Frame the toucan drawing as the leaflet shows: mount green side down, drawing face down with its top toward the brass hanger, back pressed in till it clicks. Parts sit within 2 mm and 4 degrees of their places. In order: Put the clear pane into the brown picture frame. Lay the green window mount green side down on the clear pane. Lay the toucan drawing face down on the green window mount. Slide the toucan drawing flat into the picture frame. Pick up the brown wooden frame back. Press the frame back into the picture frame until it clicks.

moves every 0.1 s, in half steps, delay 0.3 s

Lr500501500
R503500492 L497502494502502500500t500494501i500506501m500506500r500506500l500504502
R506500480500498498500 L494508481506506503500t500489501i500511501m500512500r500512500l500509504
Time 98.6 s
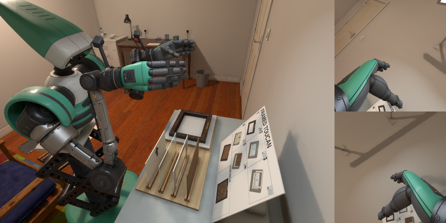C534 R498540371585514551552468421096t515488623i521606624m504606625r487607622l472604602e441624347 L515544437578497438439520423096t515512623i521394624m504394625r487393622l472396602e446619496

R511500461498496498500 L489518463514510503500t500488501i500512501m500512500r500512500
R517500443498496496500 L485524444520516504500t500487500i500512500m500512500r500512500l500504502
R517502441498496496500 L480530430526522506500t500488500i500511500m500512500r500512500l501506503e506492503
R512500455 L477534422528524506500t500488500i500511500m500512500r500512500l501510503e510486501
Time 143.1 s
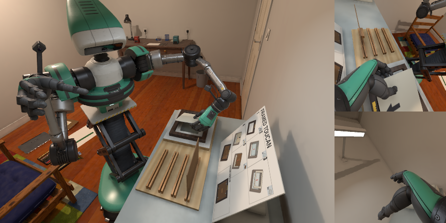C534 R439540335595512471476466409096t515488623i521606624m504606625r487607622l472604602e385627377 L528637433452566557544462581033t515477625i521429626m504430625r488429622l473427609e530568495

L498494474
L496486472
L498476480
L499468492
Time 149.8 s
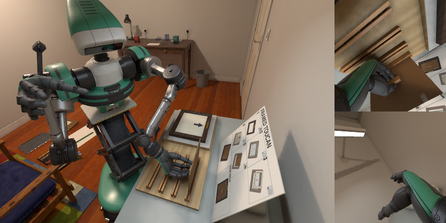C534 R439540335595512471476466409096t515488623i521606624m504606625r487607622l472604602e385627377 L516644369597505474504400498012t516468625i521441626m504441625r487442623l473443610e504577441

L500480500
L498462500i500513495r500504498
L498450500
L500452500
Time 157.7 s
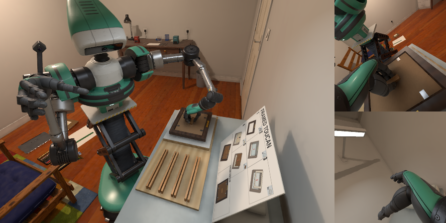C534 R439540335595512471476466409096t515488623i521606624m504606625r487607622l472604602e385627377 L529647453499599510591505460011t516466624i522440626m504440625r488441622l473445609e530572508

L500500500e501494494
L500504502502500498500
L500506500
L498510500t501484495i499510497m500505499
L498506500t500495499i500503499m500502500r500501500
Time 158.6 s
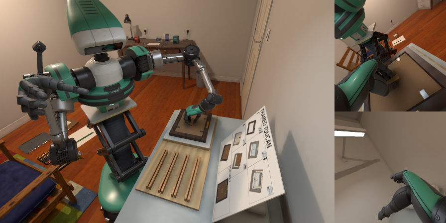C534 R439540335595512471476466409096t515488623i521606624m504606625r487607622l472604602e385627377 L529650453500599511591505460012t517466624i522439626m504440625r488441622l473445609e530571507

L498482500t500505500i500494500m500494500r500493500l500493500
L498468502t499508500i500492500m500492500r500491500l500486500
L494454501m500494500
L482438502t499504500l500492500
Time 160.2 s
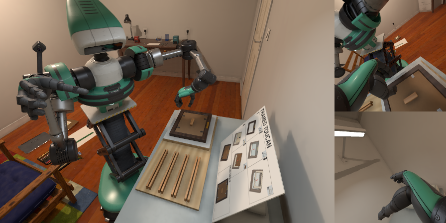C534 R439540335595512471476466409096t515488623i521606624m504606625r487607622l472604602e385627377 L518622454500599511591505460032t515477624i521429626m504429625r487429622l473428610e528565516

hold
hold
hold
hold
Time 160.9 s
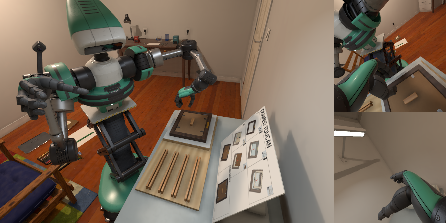C534 R439540335595512471476466409096t515488623i521606624m504606625r487607622l472604602e385627377 L518622454499599511591505460032t515477624i521429626m504429625r487429622l473428610e528565516

done
